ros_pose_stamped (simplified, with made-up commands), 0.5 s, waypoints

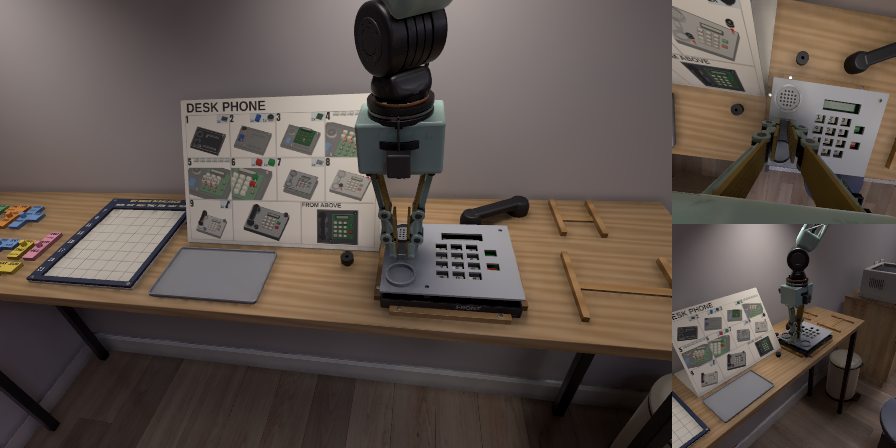R 507 -601 69, -1 0 -100, -100 0 1, 15. Camera 480 -83 520, 21 -77 -61, -98 -18 -11
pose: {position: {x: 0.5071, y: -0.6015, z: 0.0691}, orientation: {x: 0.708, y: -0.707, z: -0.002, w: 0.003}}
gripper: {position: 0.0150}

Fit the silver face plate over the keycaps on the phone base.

pose: {position: {x: 0.5069, y: -0.6018, z: 0.0527}, orientation: {x: 0.708, y: -0.707, z: -0.003, w: 0.004}}
gripper: {position: 0.0000}
